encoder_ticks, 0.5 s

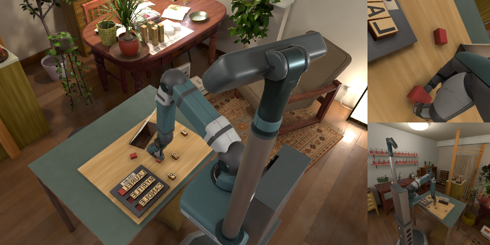R joints 7 62 114 -20 -28, 498 -59 32, -19 -26 -95, 93 26 -26, 12, tips 15 27 124, 15 63 125, 7 43 72. Torso joints 800. Base. Camera -181 559 1247, 45 -53 -72, -75 -66 3
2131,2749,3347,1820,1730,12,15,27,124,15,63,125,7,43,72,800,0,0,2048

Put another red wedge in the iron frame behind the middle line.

2092,2663,3381,1937,1560,0,15,31,123,15,58,125,7,43,69,800,0,0,2048
